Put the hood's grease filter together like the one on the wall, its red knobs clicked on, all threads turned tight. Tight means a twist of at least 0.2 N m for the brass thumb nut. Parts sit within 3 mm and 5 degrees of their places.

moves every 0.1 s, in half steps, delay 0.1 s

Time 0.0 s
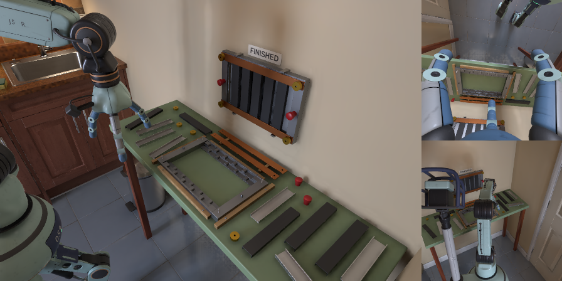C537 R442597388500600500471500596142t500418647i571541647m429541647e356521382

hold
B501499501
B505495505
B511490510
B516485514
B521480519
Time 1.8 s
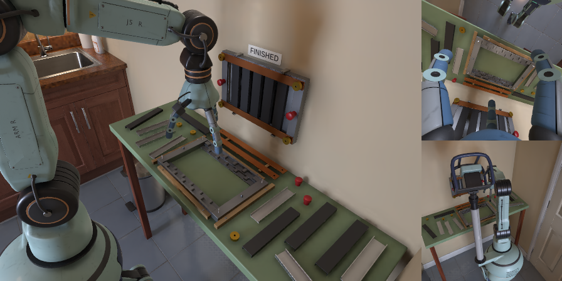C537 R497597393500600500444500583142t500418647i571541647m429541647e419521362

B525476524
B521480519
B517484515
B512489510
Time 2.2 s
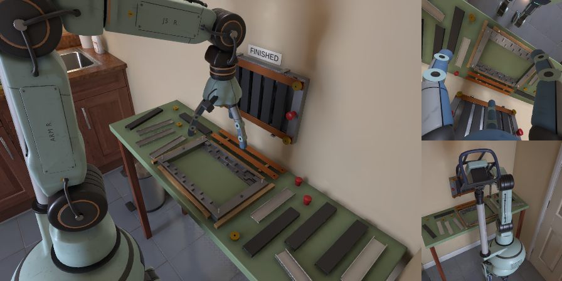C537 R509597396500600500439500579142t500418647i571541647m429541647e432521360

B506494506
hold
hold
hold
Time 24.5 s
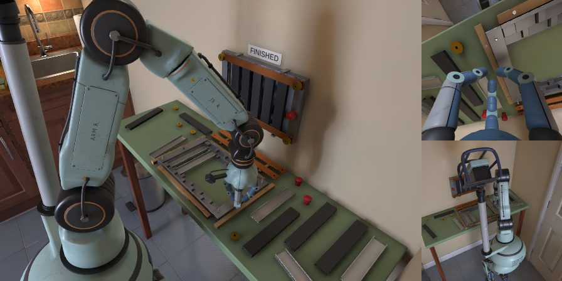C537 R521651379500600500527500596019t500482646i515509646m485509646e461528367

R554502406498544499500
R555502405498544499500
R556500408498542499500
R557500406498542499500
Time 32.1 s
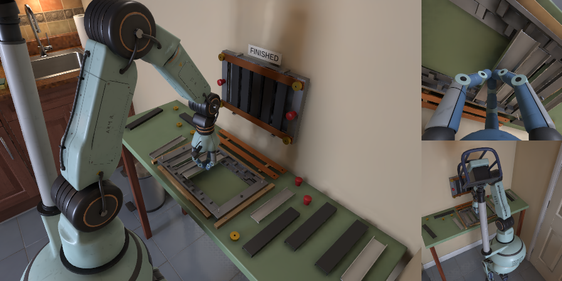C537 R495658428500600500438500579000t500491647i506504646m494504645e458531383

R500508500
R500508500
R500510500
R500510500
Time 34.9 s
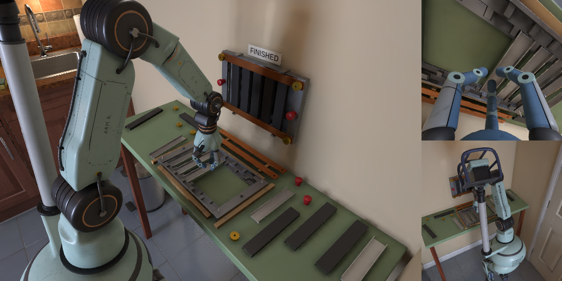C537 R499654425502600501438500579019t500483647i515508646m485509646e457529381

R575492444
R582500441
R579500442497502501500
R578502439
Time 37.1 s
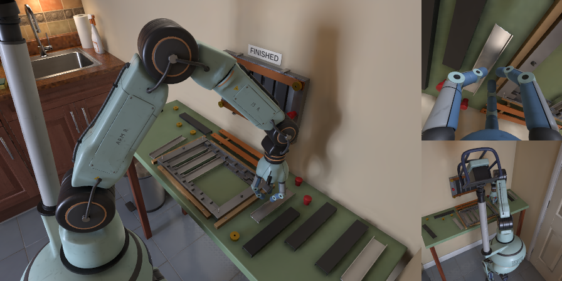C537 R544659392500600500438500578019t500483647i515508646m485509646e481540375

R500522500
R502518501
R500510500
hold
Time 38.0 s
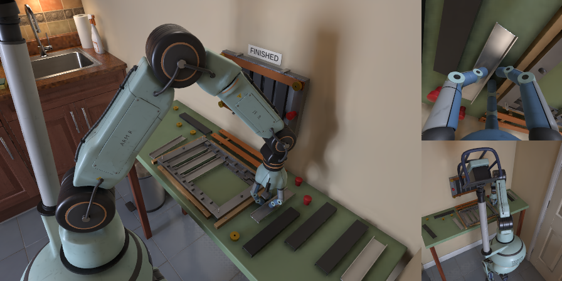C537 R544664392500600500438500578017t500484647i514508646m486509647e483541376

Rt500504500i496498500m505497500
Rt500504500i496498500
Rt500505500i496498500m505498500
Rt500499500i496497500m501500500
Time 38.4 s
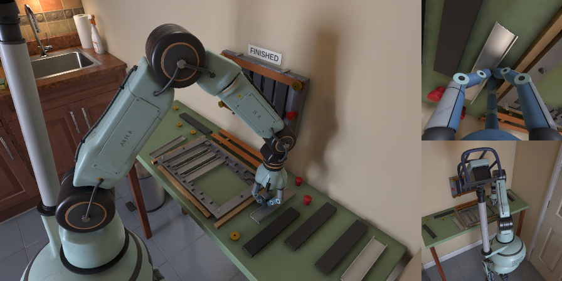C537 R544664392500600500438500578006t500490647i510506647m490506647e483541376

Ri496497500
Ri495496499
Rt500505498i496497497m505496497
Rt500511496i493495494m510493494
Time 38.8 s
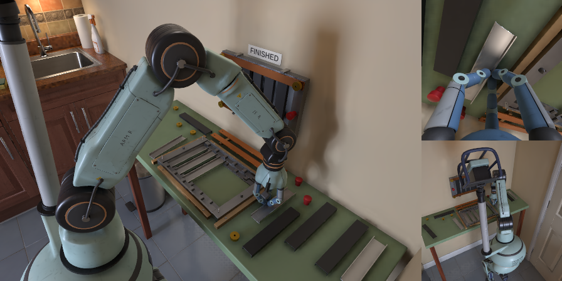C537 R544664392500600500438500578004t500488647i507504647m491506647e483541376

Rt500514494i489493492m515491491
R500496500i488492492
R500480500
R497460501
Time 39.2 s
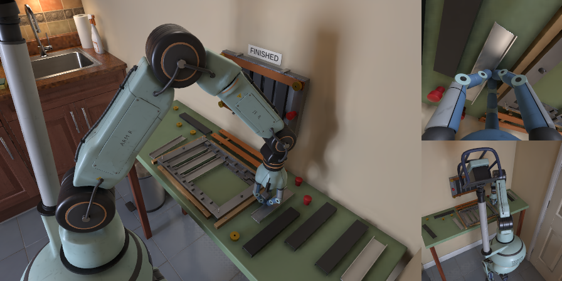C537 R544663392500600500438500578000t500491647i506504646m494505646e482541375

R481442511
R463436524498500499500
R437456538
R418486549497500498500
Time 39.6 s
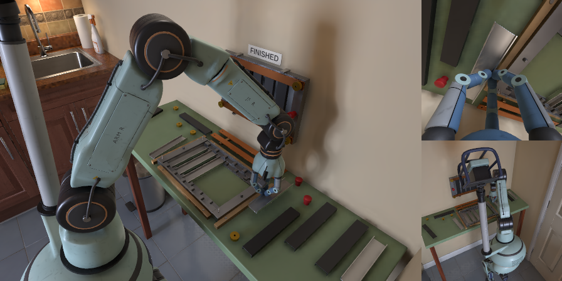C537 R540652394501600499438501579000t500491647i506504646m494505646e474536374

R413500553
R412500554498500499500
R410500553497498498500
R407500554
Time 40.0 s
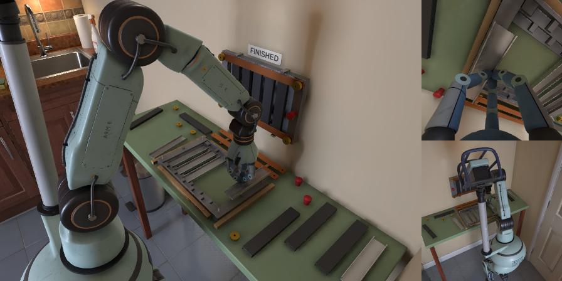C537 R519651407503600497438504578000t500491647i506504646m494505646e460529376

R410498553498500499500
R413502553498500499500
R428514544497500501500
R445528533
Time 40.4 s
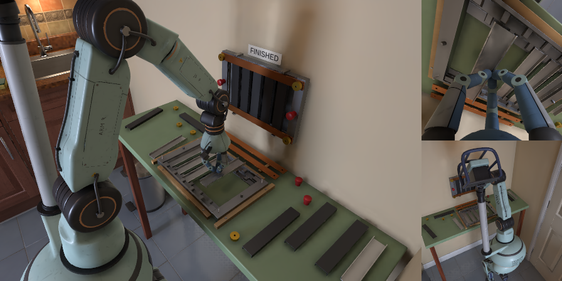C537 R500651419505600495438507578000t500491647i506504646m494505646e454528378

R471532519
R491526506
R498514499
hold
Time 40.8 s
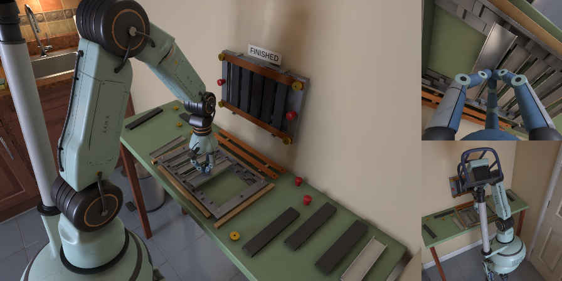C537 R494657422504600494438507578000t500491647i506504646m494505646e455529381

hold
hold
hold
R503502502499500497500
R507502504499502497500
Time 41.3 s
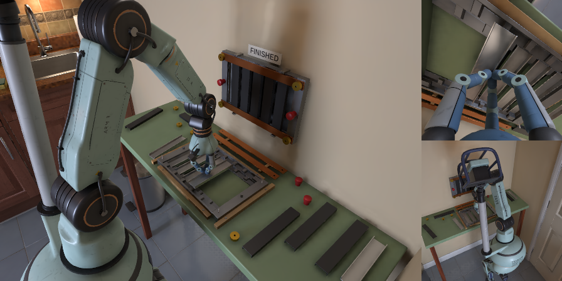C537 R494657422504600494438507578000t500491647i506504646m494505646e456529381

R507502507499504497500
R507502507499504497500
R505504503
R503508502498500499500
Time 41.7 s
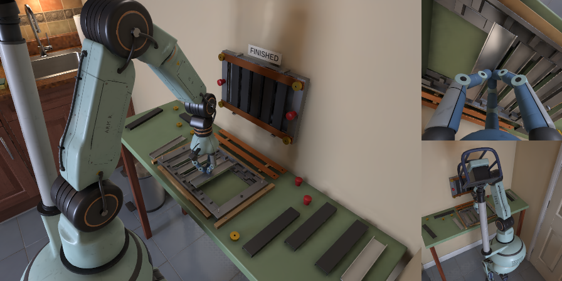C537 R496658423506600494440509579000t500491647i506504646m494505646e456530383

R502510501
R500510500
R498510499
R500510500
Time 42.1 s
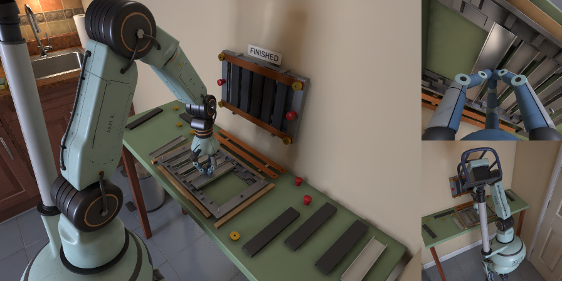C537 R496660423506600493440510579000t500491647i506504646m494505646e458531384

R502510501
R502510501
R500510500502500497500
R498510499
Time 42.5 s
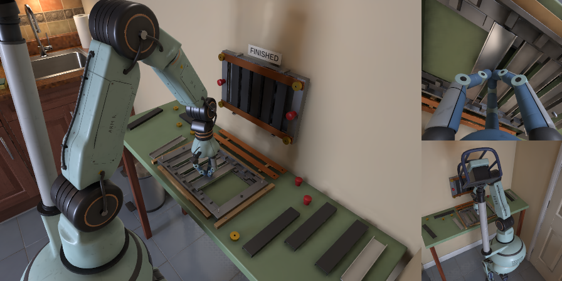C537 R496662423507600493440510579000t500491647i506504646m494505646e459532385

R498506499502500497500
R500502500
hold
hold
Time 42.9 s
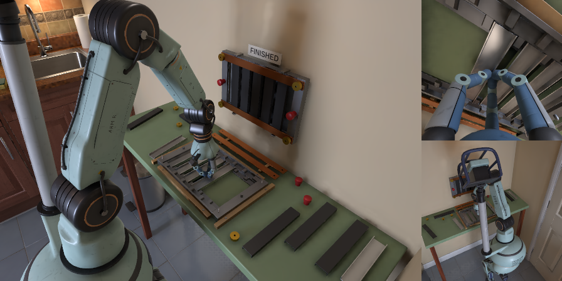C537 R496663423509599494440510579000t500491647i506504646m494504646e458532385

Rt500506497i493496496m507495496
Rt500501500i499500500m501500500
Rt500498500i502501500m498501500
Rt500496500i504502500m497502500
Rt500496499m496502499
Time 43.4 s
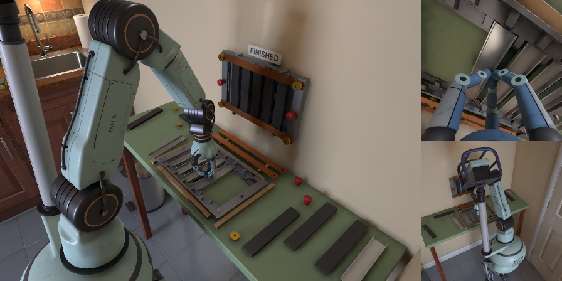C537 R496663423509599494440510579002t500489647i506504646m493505646e458532385

Rm497502500
Rt500498500i504503501m497502500
Ri505503501m497502501
Ri506504502
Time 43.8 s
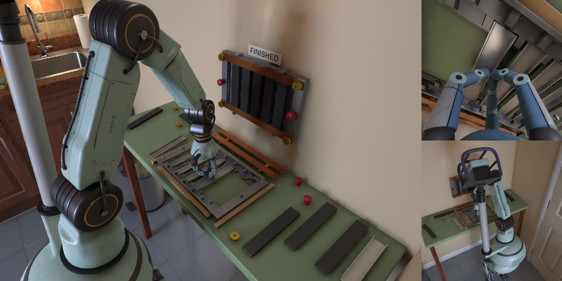C537 R496663423509599494440510579007t500486646i507505644m491506645e458532385

Rm497503501
R500492500i506504503m497503502
R500472500i506504503
R491454511m499501501
R472444527501498503500i500499500m500499500
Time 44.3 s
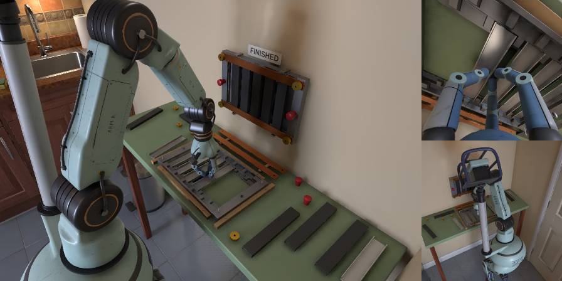C537 R496661423509599494440510579013t500486647i513508647m488508647e457531384

R453454546502494504500
R435478563502492504500
R427496572501492506500
R427502572501492506500
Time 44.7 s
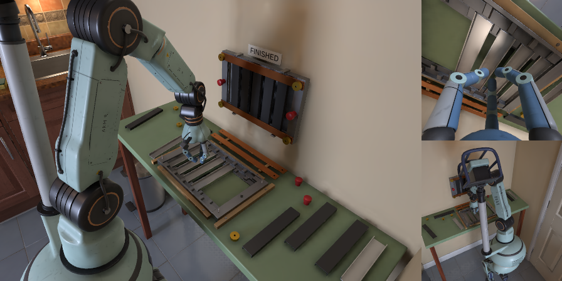C537 R487651433507600496437508577013t500485647i513507647m488508647e451528382

R425502575502492504500
R425502575504492505500
R425502575503492507500
R426502573503492507500
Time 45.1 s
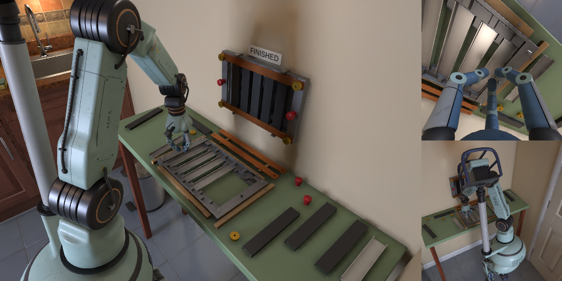C537 R468652451504600497432505573013t500485647i513507647m488508647e448531392

R428502570504492505500
R435500563504492505500
R449500548
R466500533501496503500
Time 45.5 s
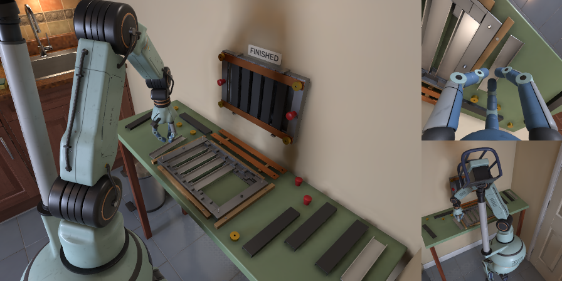C537 R455652464502600499428502569013t500485647i513507647m488508647e446534398

R482500520502498501500
hold
hold
hold
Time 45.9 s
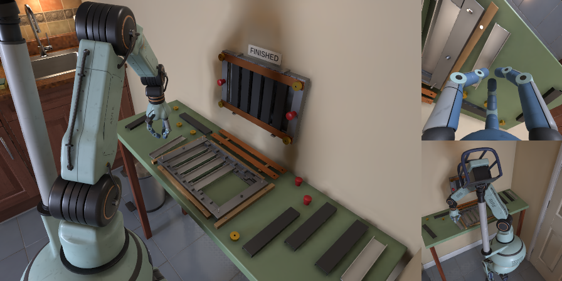C537 R450652469501600499427501568013t500485647i513507647m488508647e444535401

R500500500
hold
hold
R498514499t500498500i502501500m497501500
R498528496501500503500
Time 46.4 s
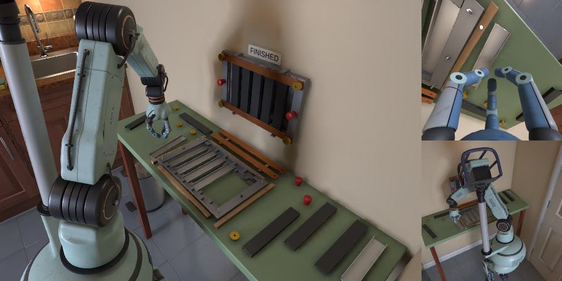C537 R450653469501600500427501568014t500485647i513507647m488508647e444536402

R499534497t500498500
R498534499
R498532499
R500528500
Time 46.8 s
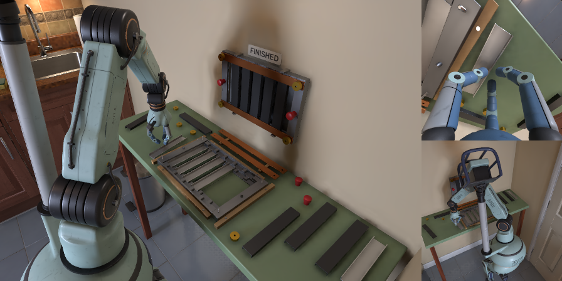C537 R449659469499600500427500568018t500483647i515508647m485509647e445538404

R500522500
R500518500
hold
hold
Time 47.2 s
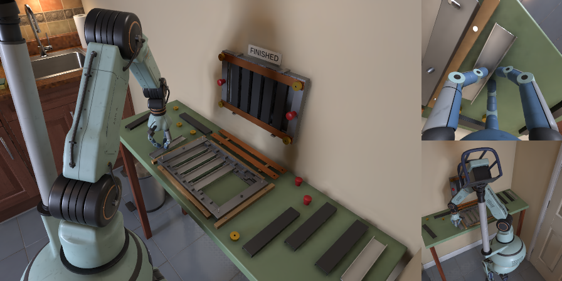C537 R449664468500600500427500568018t500483647i515508647m485509647e445540407

hold
Rt500505500i495497500m505497500
hold
Rt500505500i495497500
Rt500505500i494497500m505497500
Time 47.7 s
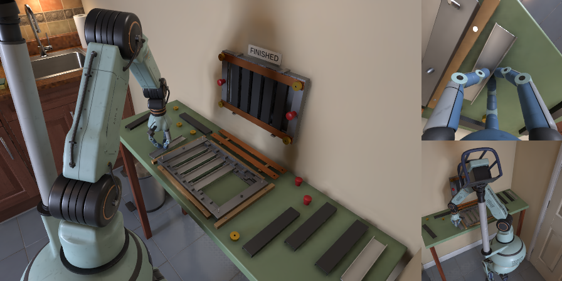C537 R449664469500600500427500568010t500487647i511506647m489507647e445540407

Rt500505500i495497500m505497500
Rt500501500m505497500
R500502500t500502499i497498499m504497499
Rt500506497i493495495m506496496
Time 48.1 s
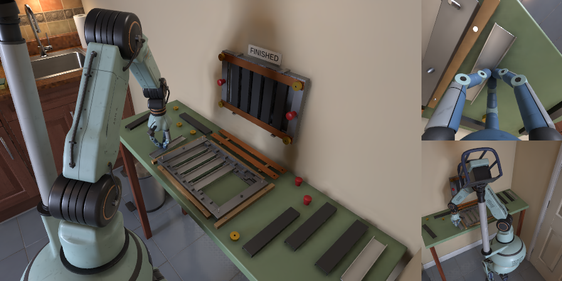C537 R449664469500600500427500568001t500490647i507504647m493505647e445540407

Rt500510495i488492492m510493493
Rt500513493i485491490m513491490
R500498500i487491491
R500480500
R501460498t500511494
R513440487
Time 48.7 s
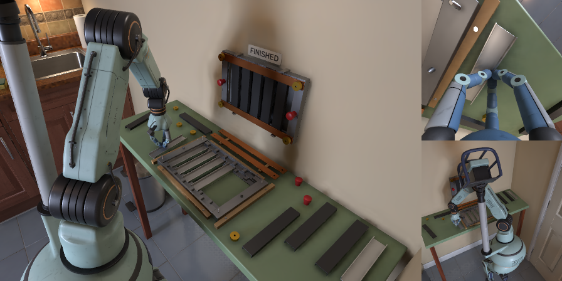C537 R449661468500600500427500568000t500491646i506504647m494504646e445538405

R528434473498502499500
R546456451498504499500
R563484434498504499500
R568498425497506498500
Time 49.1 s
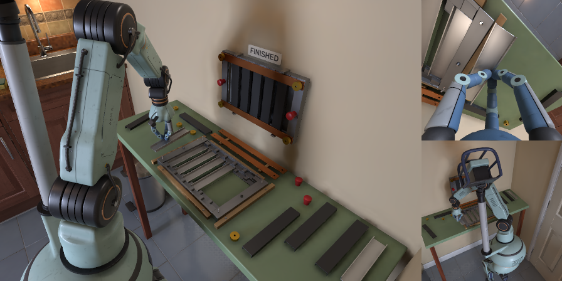C537 R457650460500600500428500570000t500491646i506504647m494504646e447532393

R568500425497506498500
R568500425497506498500
R570500426498506496500
R570500426496506495500
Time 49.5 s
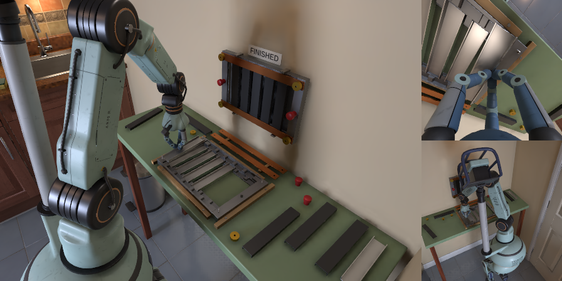C537 R472650444501600498431502573000t500491646i506504647m494504646e449528384

R570500426t500512494i488490492m513492491
R570500426497504498500
R568500425497506498500
R570500426496506495500
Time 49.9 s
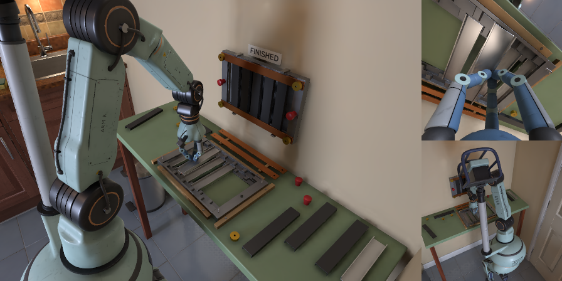C537 R485650429502600497434504575000t500491647i506504647m494504646e451527379

R568502430496506495500
R556516441
R540528457497504498500
R523532477
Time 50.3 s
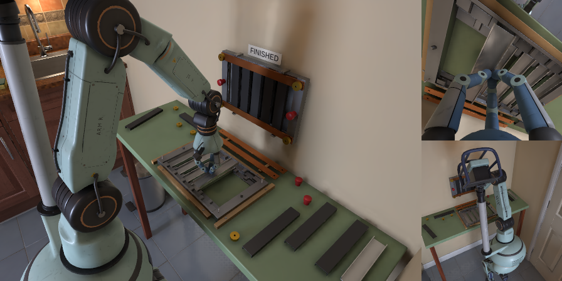C537 R500653413504600495437506577000t500491647i506504647m494504646e455527376

R507526493
R500514500
hold
R500500500
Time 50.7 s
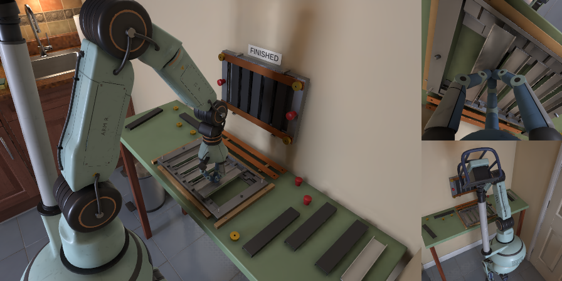C537 R502657411504600494438507578000t500491647i506504647m494504646e457529378

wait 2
R502500501
R507500504500502500500
R510500507499502502500i489490492
R509500508499502502500
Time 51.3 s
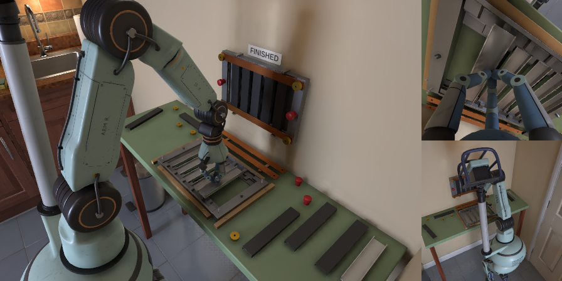C537 R503657412504600494438507578000t500491647i506504647m494504646e458529379

R506504506499502502500
R503506502
R502508501
R500510500
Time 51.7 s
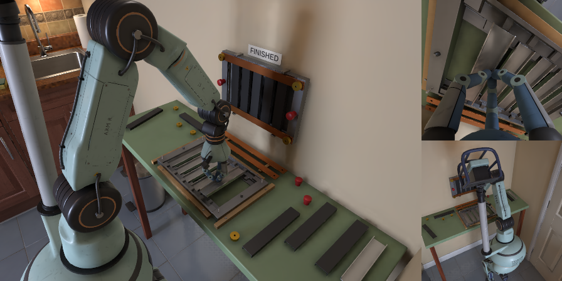C537 R504658413503600493439507579000t500491647i506504647m494504646e459530380

R500510500
R500510500
R500510500
R502510501
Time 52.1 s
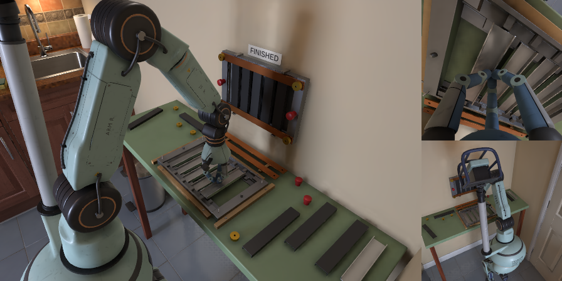C537 R504661413503600493439507579000t500491647i506504647m494504646e461531381

R502510501
R500510500502502497500
R498508499
R498504499501500498500
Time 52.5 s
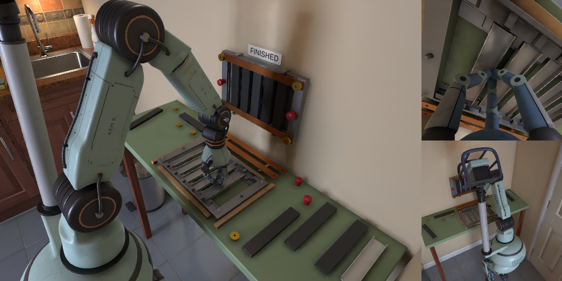C537 R504663413504600494440507580000t500491647i506504647m494504646e462532382

hold
hold
Rt500508496i494493495m508495495
Rt500501499i499499499m501499499
Rt500498500i501501500m498501500
